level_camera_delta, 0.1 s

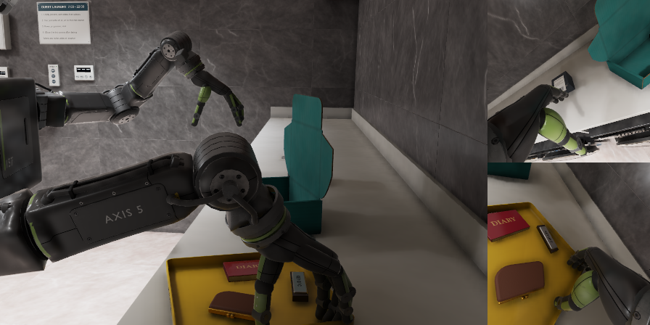R 65 301 543, -2 100 -1, 89 2 46, 71, tips 15 4 124, 21 90 125, 4 89 125, -12 90 121, -27 92 108. L -70 142 1281, 0 100 0, -100 0 -8, 96, tips 15 12 123, 21 -106 124, 4 -106 125, -13 -107 122, -28 -104 102. Base. Camera 319, 0 19 98, 100 -1 0

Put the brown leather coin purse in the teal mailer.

R514501478500503500501t499500500i500500500m500500500r499500500l500500500 L500500500 B500500500
